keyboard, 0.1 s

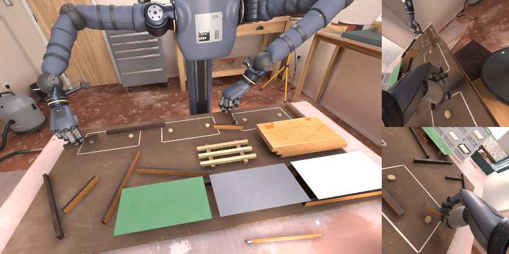R -450 426 483, 0 100 0, 43 1 -90, 5, tips 15 37 124, 24 56 125, 6 58 124, -10 42 56, -22 41 51. L 145 428 644, 0 100 0, 99 0 14, 22, tips 15 -28 124, 24 -65 125, 6 -66 125, -10 -40 66, -21 -39 59. Base. Camera 482, -4 63 78, 100 6 0

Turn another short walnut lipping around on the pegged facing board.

R> a3 w4 q4 x5
